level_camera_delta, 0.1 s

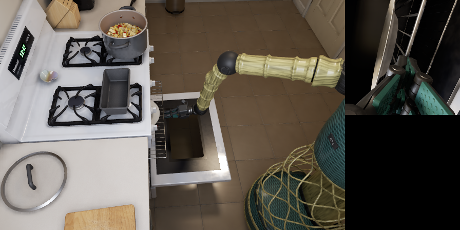R -12 1397 1013, -98 21 -7, 21 98 1, 0. Camera 1628, 2 81 59, 100 -2 0

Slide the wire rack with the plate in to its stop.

R455500497500501500500
